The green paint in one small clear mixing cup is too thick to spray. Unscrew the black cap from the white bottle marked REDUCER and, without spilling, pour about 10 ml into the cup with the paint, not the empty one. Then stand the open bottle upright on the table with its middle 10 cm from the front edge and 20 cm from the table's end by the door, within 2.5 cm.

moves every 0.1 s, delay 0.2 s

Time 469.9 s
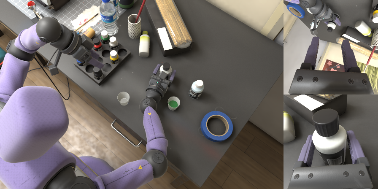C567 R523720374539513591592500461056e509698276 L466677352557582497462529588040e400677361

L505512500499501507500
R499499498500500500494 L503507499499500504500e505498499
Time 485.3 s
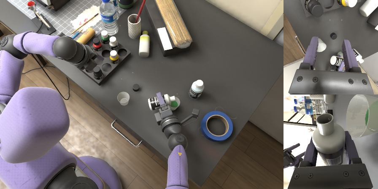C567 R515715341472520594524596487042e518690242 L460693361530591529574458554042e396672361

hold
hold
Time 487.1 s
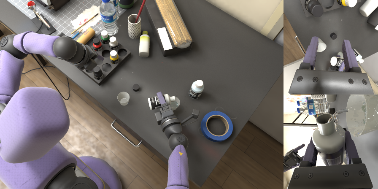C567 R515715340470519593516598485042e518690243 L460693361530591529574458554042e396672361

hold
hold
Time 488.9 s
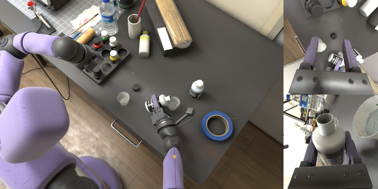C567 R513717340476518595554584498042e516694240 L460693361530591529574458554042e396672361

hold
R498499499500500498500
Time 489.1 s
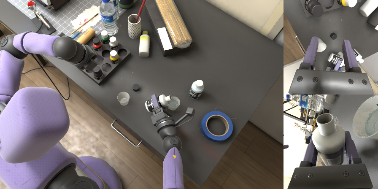C567 R513717340476518595554584498042e516694240 L460693361530591529574458554042e396672361

R498499499501500495500
R497498499503499492500
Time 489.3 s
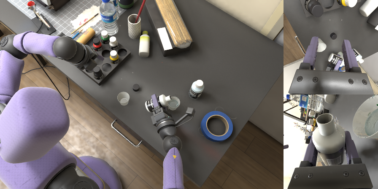C567 R513717340476518595554584498042e516694240 L460693361530591529574458554042e396672361

R496497498504497489500
R496496495505496486500
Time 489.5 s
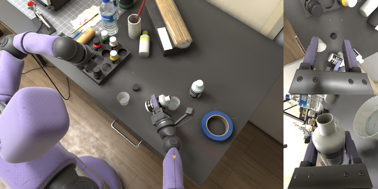C567 R513717340477518596557582499042e516694240 L460693361530591529574458554042e396672361

R497495492506495485500
R499493490506494485500
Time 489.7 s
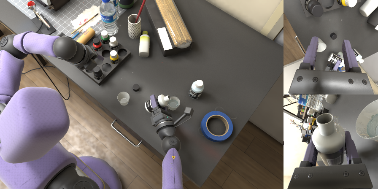C567 R512716340476517596564577503042e516695240 L460693361530591529574458554042e396672361

R500492488506493485500
R501492486506493485500
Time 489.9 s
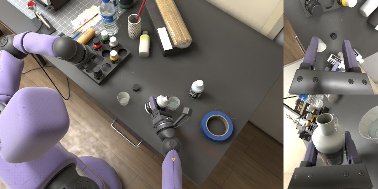C567 R512715338474515596572569509042e515696238 L460693361530591529574458554042e396672361

R502492485505492486500
R503493485505492486500
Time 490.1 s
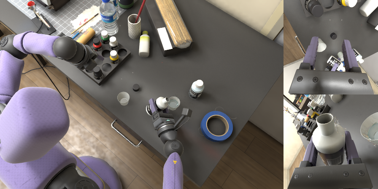C567 R512714336471513595579560516042e515696236 L460693361530591529574458554042e396672361

R505496485506492485500
R507499485506492485500
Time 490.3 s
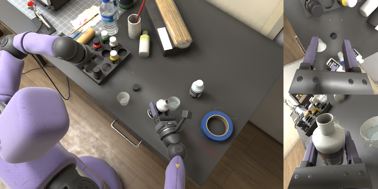C567 R513712332467512594584550523042e514695234 L460693361530591529574458554042e396672361

R509502485505492486500
R511505486505493486500
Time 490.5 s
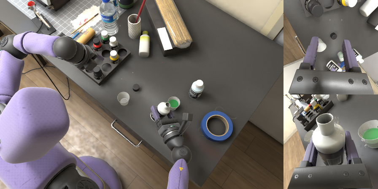C567 R515711329463512592587539530042e514695233 L460693361530591529574458554042e396672361

R513508486505493485500
R514511487505492485500
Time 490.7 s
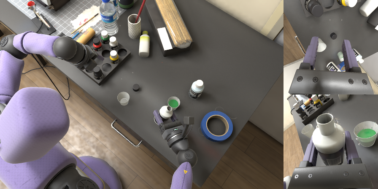C567 R517712326458512590588528537042e514695232 L460693361530591529574458554042e396672361

R514512488505492486500
R509512491504495491500
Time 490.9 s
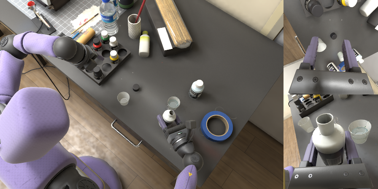C567 R520714323455513588589516543042e514696233 L460693361530591529574458554042e396672361

R503510495502498496500
R499507499500499498500
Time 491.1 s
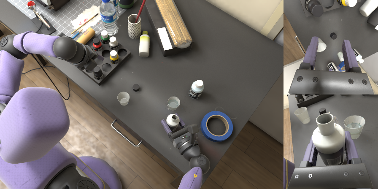C567 R524717320451514586587504549042e514697235 L460693361530591529574458553042e396672361

R499504500
R499501500
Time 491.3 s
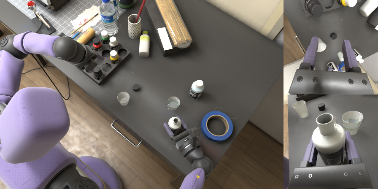C567 R525719319450514585586501551042e514699236 L460693361530591529574458553042e396672361

hold
hold
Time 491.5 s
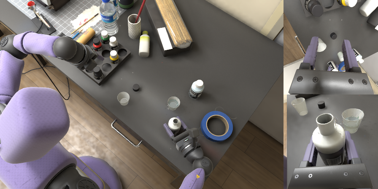C567 R526721319449515585586500551042e514699237 L460693361530591529574458553042e396672361

hold
hold
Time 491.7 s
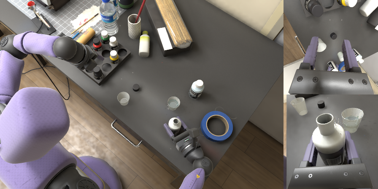C567 R526721319449515585586500551042e514699237 L460693361530591529574458554042e396672361

R497498500
hold
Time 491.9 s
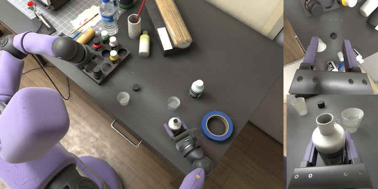C567 R526721319449515585586500551042e514699237 L460693361530591529574458554042e396672361

hold
hold
